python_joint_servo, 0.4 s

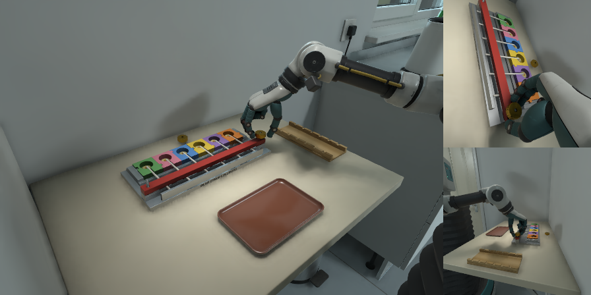R joints 7 34 96 44 -67 -17, 474 -380 59, 0 -1 -100, 94 33 -1, 31, tips 15 24 125, 24 70 125, 6 70 125, -10 40 66, -21 40 59. Torso joints 426. Base. Camera 339 281 425, 30 -80 -53, -93 -36 2
arm.servo_j([0.120, 0.585, 1.684, 0.761, -1.162, -0.300])
arm.gripper.move(0.031)
arm.move_thumb(0.015, 0.024, 0.125)
arm.move_index(0.024, 0.070, 0.125)
arm.move_middle(0.006, 0.070, 0.125)
arm.move_ring(-0.010, 0.040, 0.066)
arm.move_little(-0.021, 0.040, 0.059)
torso.move(0.426)
base.move(0.000, 0.000, 0.000)

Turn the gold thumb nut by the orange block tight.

arm.servo_j([0.411, 0.593, 1.320, 1.155, -1.553, -1.212])
arm.move_index(0.024, 0.069, 0.125)
arm.move_ring(-0.010, 0.040, 0.065)
arm.move_little(-0.022, 0.040, 0.059)
